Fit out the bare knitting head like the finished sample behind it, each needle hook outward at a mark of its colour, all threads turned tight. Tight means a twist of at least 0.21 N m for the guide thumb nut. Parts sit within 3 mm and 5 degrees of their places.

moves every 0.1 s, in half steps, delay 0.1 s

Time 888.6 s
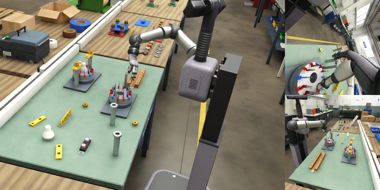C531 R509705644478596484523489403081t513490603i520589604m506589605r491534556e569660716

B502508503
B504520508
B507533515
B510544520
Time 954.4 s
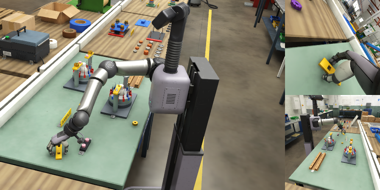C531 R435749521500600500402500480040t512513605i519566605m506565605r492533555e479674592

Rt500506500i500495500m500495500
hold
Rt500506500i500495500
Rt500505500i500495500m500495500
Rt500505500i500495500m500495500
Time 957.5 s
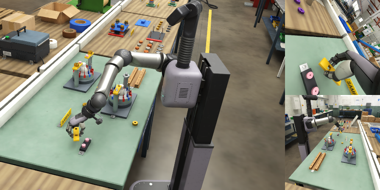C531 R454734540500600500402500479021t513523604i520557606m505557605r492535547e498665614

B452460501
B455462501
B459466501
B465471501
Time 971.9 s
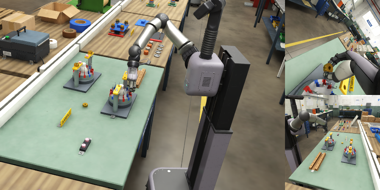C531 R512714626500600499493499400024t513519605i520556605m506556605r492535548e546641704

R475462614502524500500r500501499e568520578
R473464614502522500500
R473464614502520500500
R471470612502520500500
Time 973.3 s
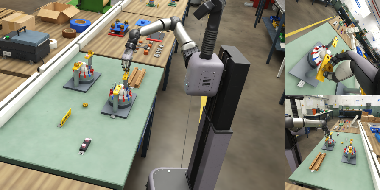C531 R502706665500600500463500407024t513519605i520556605m506556605r492536547e569651728

hold
R500498498
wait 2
R498500496
R499502494
R501504494502500500500
R501508494
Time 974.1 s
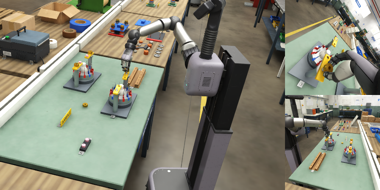C531 R502707665500600500463500407024t513519605i520556605m506556605r492536547e568651728

R502510496
R500510498
R500508498
hold
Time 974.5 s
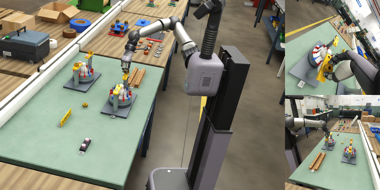C531 R502709665500600501463501407024t513519605i520556605m506556605r492536547e568650728

hold
Re501510506
Re499524510
Re496538514
Re498544516
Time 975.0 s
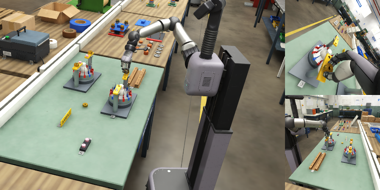C531 R502709665500600501463501407024t513519605i520555605m505556605r492536547e568652729

Re498546516
Rt501512497m500496499e498544514
hold
hold
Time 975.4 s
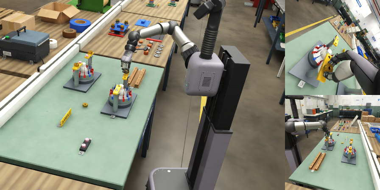C531 R502709665500600501463501407024t513519605i520555605m506555605r492536547e567660731

hold
hold
R500500498498506500500t502519494i499492497m499492497r500500501
R500498498498514500500t503528490i498487496m499488495
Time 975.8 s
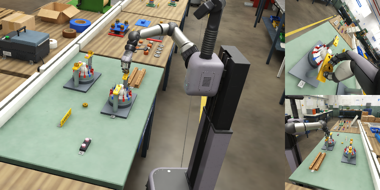C531 R502709665500600501463501407024t513519604i520555605m506556605r492536547e567661731

R500498500500536502500
R500498500500562500500t503528490i498486496m500487495
R500498500500586500500i498485495r500500499e523510511
R502498500500604500500
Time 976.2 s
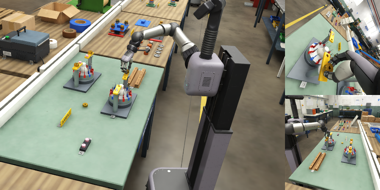C531 R502709665500600500439501421022t513521604i520555605m505556605r492536548e570662733

R502498498500614500500
R502498498500618502500
R500498498500618502500
R500498498500620502500
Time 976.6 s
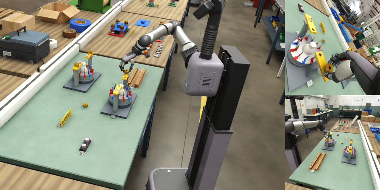C531 R502709665501600500402501479022t512521604i520555605m506556606r492536547e570659732

R500498498500622500500e432416420
R500498498500624500500
R500498498500624500500
R500498498502624500500e432458404
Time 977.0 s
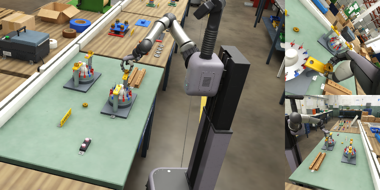C531 R502709665501600499415501553022t512521604i520555605m506556606r492536547e559644719

R500498498502622500500
R500498498500622502500e444492421
R502498498500622502500t505528489m499486494e459488421
R502500496500618500500e474472411
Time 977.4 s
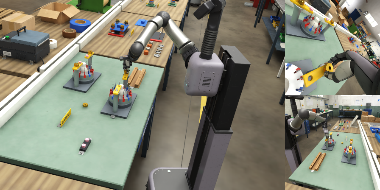C531 R502709665500600500476500597022t512521604i520555605m506556606r492536547e548638702

R500498496500586500500e488470426
R500498496500546502500
hold
R500498498500502500500
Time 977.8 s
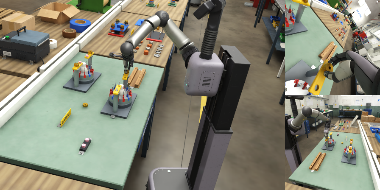C531 R502709665500600500525500597022t513521604i520555605m505556606r492536547e544634690

hold
hold
Rt504524492i498487496m499488495
Rt501510498i499494499m500495499e505492492
R500498498500496500500t500499500i500501500m500501500
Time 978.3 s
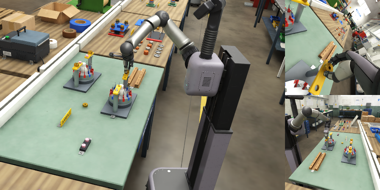C531 R502709665500600500525500597022t513521604i520555605m505556606r492536547e544634689

R500498498500488500500t500498500i500502500m500502500e511484489
R500500498500452500500t500497500i500503500m500503500
R500500498500414500500t500497500i500504500m500504500e533480528
R502498498500390500500t500495500i500506500m500506500r500499503
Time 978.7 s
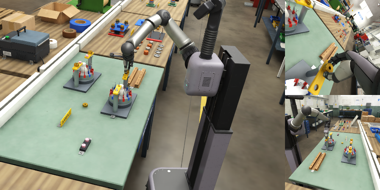C531 R502709665500600500519500598027t513519604i521558606m505558606r492536547e546631688

R502498498500382500500t500497500m500504499r500498505e543502579
R502498498500380500500t500499500r500498507
R500498496498378500500e553526603
R502498498500378500500i499500500r500500504
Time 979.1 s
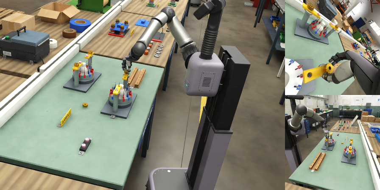C531 R502709665501600500445500584036t513515604i521563606m505563605r492534551e554630700

R502498498500378502500
R502498496500380502500e562580608
R500498496500380500500e554616609
R500500498502382500500
